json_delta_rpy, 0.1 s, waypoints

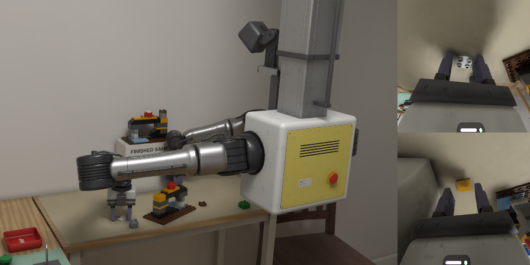R 552 121 48, 0 1 -100, -99 -16 0, 44. L 411 404 13, 0 0 -100, -39 -92 0, 43. Base. Camera -1098 1057 734, 82 -52 -24, -52 -85 5

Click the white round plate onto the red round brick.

{"right": {"position": {"x": -0.1, "y": 0.0, "z": -0.1}}, "left": {"position": {"x": -0.1, "y": -0.1, "z": 0.4}, "rotation": {"roll": 0.3, "pitch": 0.0, "yaw": -0.6}, "grip": 0.04}}
